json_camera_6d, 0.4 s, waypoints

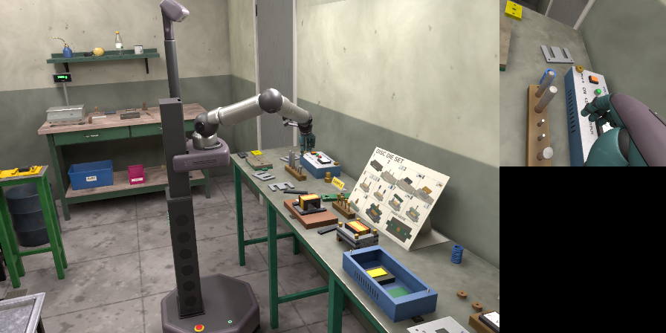R 291 -81 2081, 1 94 34, 30 -33 89, 84, tips 15 -3 125, 21 96 126, 4 96 125, -13 96 122, -28 97 106. Base. Camera 1625, -4 -94 -33
{"arm": {"position": [0.291, -0.081, 2.081], "rotation": [-0.953, -0.096, 0.288, 0.303, -0.327, 0.895], "gripper": 0.084, "thumb": [0.015, -0.003, 0.125], "index": [0.021, 0.096, 0.126], "middle": [0.004, 0.096, 0.125], "ring": [-0.013, 0.096, 0.122], "little": [-0.028, 0.097, 0.106]}, "base": [0.000, 0.000, 0.000]}

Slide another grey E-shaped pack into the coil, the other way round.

{"arm": {"position": [0.283, -0.139, 2.247], "rotation": [-0.792, -0.196, 0.577, 0.609, -0.292, 0.737], "gripper": 0.083, "thumb": [0.015, -0.003, 0.125], "index": [0.021, 0.096, 0.125], "middle": [0.004, 0.096, 0.125], "ring": [-0.012, 0.096, 0.122], "little": [-0.028, 0.097, 0.106]}, "base": [0.000, 0.000, 0.000]}
